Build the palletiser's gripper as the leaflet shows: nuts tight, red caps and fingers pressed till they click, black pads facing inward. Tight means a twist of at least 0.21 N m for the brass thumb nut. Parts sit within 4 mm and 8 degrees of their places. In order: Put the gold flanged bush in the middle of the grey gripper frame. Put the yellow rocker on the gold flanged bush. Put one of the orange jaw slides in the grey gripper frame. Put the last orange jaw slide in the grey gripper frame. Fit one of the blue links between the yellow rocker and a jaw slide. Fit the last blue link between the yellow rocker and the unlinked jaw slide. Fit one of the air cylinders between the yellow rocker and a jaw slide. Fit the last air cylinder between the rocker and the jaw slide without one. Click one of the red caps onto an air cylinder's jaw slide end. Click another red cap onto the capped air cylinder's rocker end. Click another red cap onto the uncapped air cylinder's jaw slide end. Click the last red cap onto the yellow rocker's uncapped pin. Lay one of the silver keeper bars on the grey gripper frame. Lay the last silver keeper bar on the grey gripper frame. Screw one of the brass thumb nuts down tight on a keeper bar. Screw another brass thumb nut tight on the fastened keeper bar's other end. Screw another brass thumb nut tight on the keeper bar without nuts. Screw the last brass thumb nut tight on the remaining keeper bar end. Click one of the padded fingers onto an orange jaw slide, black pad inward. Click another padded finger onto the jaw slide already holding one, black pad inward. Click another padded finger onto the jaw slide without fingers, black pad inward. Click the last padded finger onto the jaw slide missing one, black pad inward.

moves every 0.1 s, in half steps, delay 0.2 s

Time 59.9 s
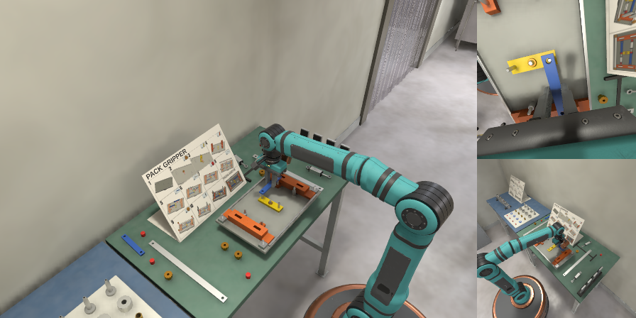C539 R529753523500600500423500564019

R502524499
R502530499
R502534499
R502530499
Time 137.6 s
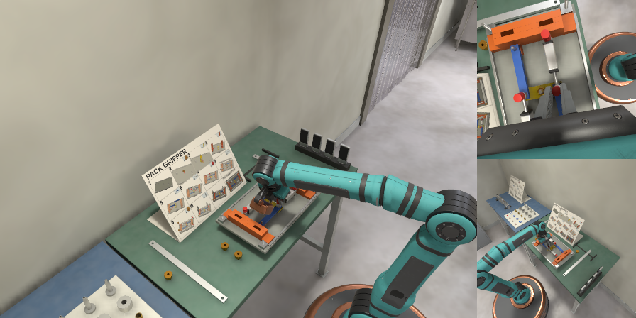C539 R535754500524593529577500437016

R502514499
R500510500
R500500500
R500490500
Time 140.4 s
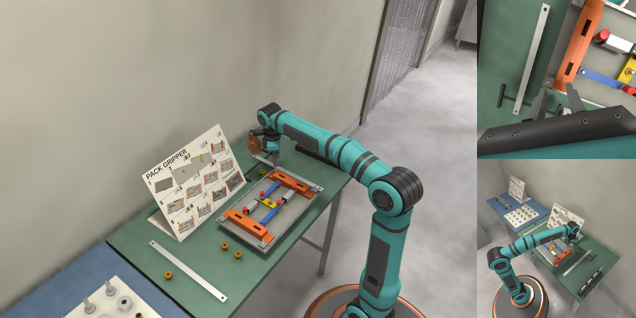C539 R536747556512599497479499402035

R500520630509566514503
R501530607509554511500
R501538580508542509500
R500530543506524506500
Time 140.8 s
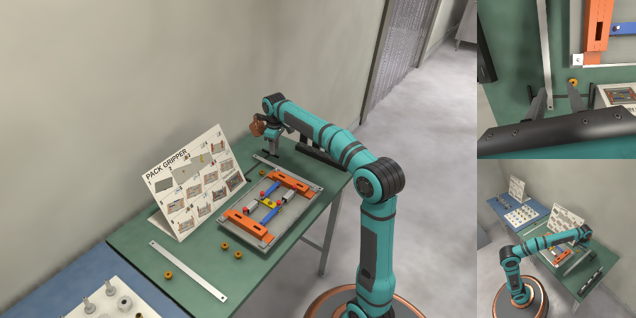C539 R536750578502600497444499417038

R499518518
hold
R500500497
hold
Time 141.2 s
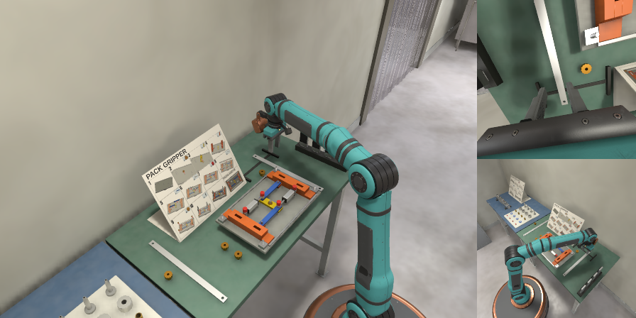C539 R536755584500600500435500424038

hold
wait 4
R499496496
hold
hold
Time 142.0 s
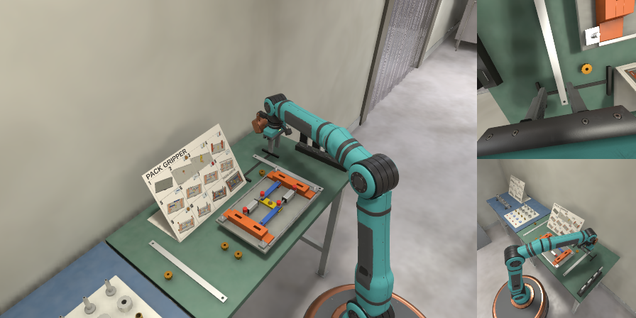C539 R536755584500600500436500423038

hold
R514484486
R529476473
R550494453
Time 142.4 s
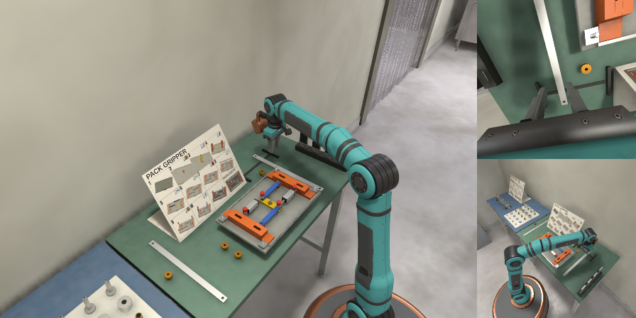C539 R536754583500600500436500423038

R563528442500498500500
R563566442
R554584449
R536584465
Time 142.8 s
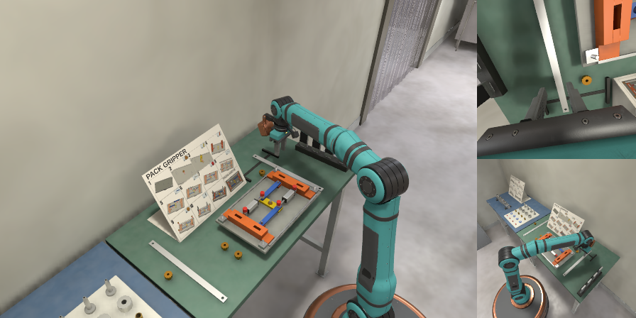C539 R546757575500600500436500423038

R522572479
R510548490
R503524495
hold
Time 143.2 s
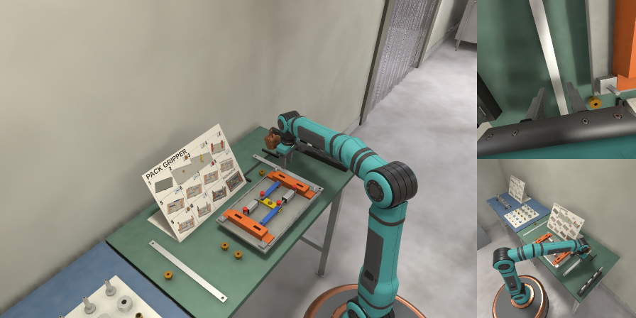C539 R550770571500600500436500423038

hold
hold
R500516500503500500500
R500534500
R500542497
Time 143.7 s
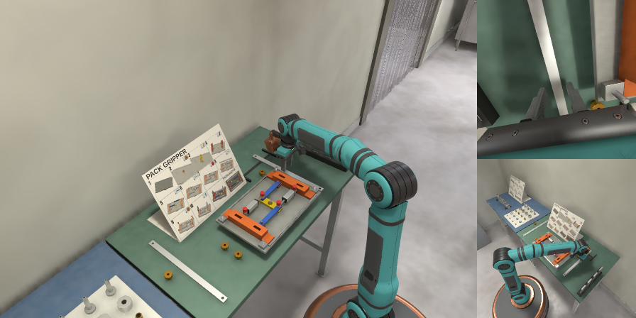C539 R550772571500600500436500423038

R500536497
R500522497
R500508497502500499493
hold
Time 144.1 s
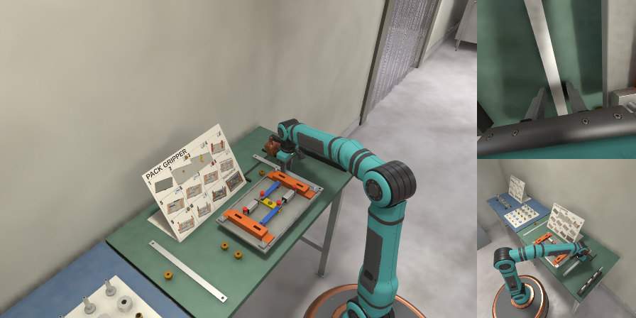C539 R550779571500600501436500423038

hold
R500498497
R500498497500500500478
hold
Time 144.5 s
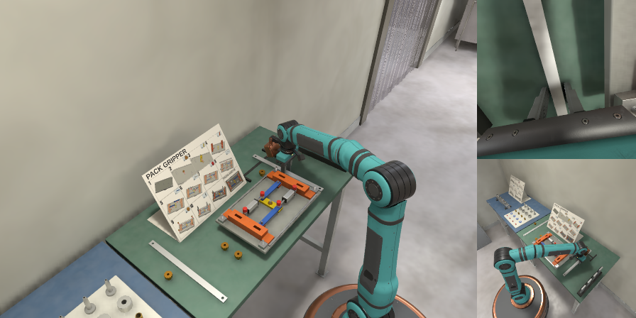C539 R550779571500600501436501423031

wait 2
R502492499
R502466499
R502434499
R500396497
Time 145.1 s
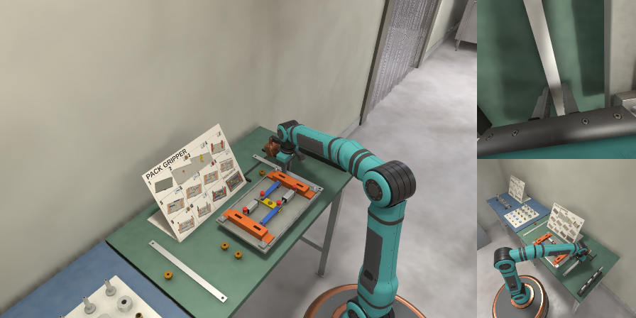C539 R550779571500600501436501423021

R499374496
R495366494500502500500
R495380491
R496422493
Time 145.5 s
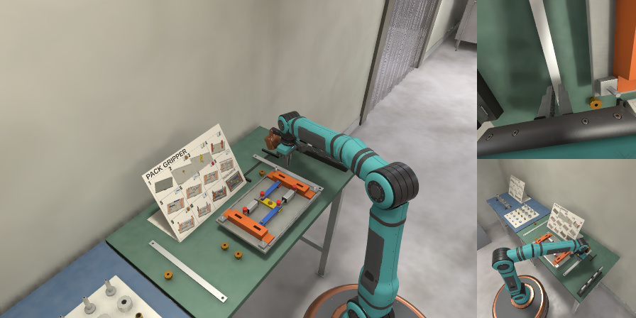C539 R550762571500600501436501423009

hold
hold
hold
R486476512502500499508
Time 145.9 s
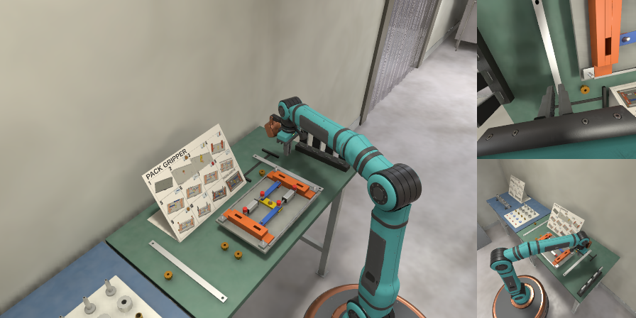C539 R550750570500600501436501423009

R469460526503500497525
R445472549505498496500
R429504565505498496506
R433536561505498496500
